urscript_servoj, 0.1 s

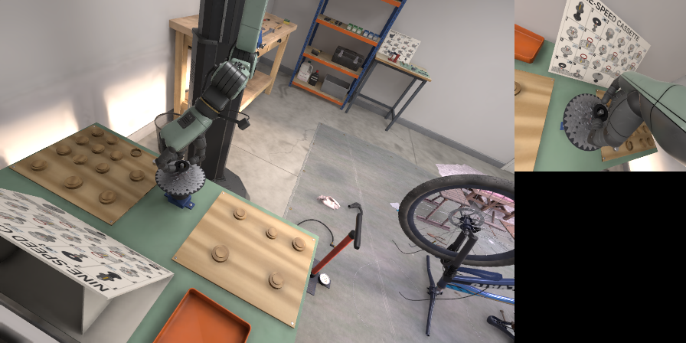R joints 32 0 109 -25 -82 41, 440 -312 148, -1 1 -100, 24 -97 -1, 24, tips 22 26 128, 23 86 130, 8 52 89, -13 49 80. Torso joints 820. Base. Camera 900 -448 637, -56 48 -68, 43 87 26
servoj([0.5632, 0.0004, 1.9060, -0.4367, -1.4369, 0.7188])
rq_move(203)
set_thumb([0.022, 0.026, 0.128])
set_index([0.023, 0.086, 0.130])
set_middle([0.008, 0.052, 0.089])
set_ring([-0.013, 0.049, 0.080])
set_torso([0.820])
set_base([0.000, 0.000, 0.0000])

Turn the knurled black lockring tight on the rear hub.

servoj([0.6471, -0.0386, 1.9462, -0.2568, -1.3177, 0.4064])
rq_move(202)
set_index([0.022, 0.086, 0.131])
set_middle([0.008, 0.052, 0.090])
set_base([0.000, 0.000, 0.0004])
